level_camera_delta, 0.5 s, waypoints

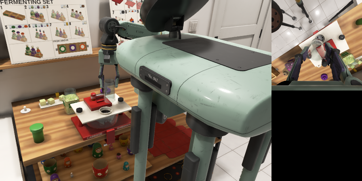R -106 396 880, -1 100 -8, -100 -1 2, 50. Base. Camera 632, 1 44 90, 100 -3 0

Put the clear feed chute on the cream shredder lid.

R482510486499499500491 B500500500
